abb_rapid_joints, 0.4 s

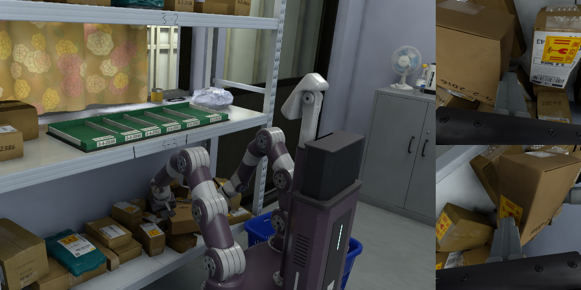R joints 12 8 25 122 -75 -36 89, 465 -144 135, 58 46 -68, 10 79 61, 0. L joints -15 36 -8 104 -142 -30 135, 530 -7 140, 27 -39 -88, 53 82 -20, 0. Torso joints 224. Base. Camera -564 1040 956, 60 -74 -31, -76 -64 7
T_ROB_R: MoveAbsJ [11.5,7.7,25.2,122.5,-75.1,-35.6,89.3], vmax, fine, tool0;
T_ROB_R: g_MoveTo 0.0;
T_ROB_L: MoveAbsJ [-15.0,36.3,-7.6,104.4,-142.2,-29.7,134.6], vmax, fine, tool0;
T_ROB_L: g_MoveTo 0.0;
Set_torso [223.6];
Set_base [0.0,0.0,0.0];

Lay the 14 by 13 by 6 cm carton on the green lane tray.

T_ROB_R: MoveAbsJ [18.5,9.8,18.4,121.9,-98.7,-51.5,96.0], vmax, fine, tool0;
T_ROB_L: MoveAbsJ [-10.2,23.4,-4.6,118.7,-119.0,-34.0,120.3], vmax, fine, tool0;
T_ROB_L: g_MoveTo 0.4;
